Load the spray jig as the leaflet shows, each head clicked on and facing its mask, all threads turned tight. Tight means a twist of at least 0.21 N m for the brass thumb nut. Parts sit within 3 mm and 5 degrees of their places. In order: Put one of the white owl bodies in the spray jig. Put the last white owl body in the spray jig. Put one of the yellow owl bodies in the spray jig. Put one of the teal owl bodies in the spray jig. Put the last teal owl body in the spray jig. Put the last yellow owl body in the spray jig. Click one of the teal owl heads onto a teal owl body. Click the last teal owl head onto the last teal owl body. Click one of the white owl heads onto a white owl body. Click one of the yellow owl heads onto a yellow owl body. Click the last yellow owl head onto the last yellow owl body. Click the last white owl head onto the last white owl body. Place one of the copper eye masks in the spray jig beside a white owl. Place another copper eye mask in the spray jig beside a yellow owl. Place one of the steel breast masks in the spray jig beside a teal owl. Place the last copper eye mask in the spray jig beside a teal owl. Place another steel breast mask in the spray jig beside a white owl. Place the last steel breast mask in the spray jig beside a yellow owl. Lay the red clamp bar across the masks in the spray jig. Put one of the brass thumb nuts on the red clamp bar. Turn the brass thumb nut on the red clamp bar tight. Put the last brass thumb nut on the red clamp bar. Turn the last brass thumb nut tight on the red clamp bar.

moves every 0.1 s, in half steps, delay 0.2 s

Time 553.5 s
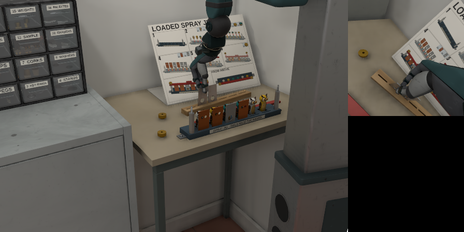C525 R521616564515597483445522581000t521533626i519545619m505535572e537470544

R500494500
hold
hold
R502502501
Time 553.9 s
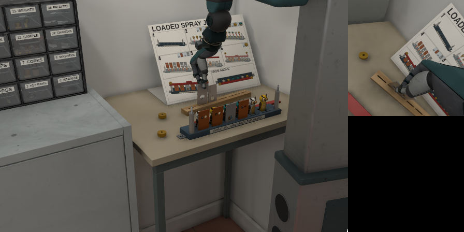C525 R521613564515597483445522581000t523535626i519545619m505535572e537468544

R500506500
R500508500
R500506500
R500508500
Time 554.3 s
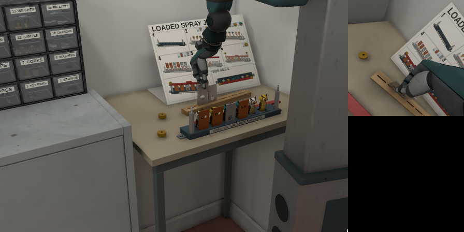C525 R521614564515597483445522581000t523535626i519545619m505535572e537469544

R500508500
R500508500
Rt497506498i501498498
Rt497507498i501497498
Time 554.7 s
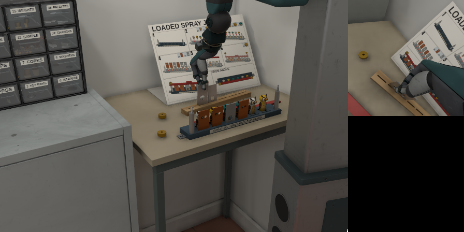C525 R521615564515597483445523581000t523534626i519545619m505535572e537469544

Ri501496497
R502498501t498510497
R505486498500498500500t498512496i500496498
R512474492501498498500i500497499
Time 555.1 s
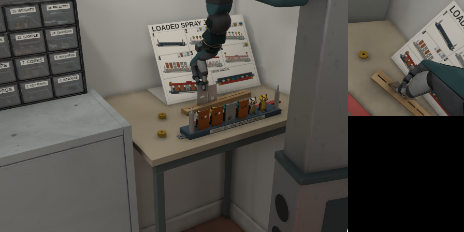C525 R521615564515597483445522581000t523534626i521545618m505535572e537469544

R531466479502494496500
R553466464503490493500
R568464456501490492500
R576462453500490489500
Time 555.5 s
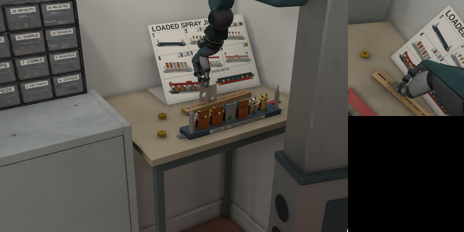C525 R526610561517597485443523579000t523535625i521546619m505535572e539463544

R578462452500490489500
R578462452502490490500
R578464452500492489500
R578468453500494489500
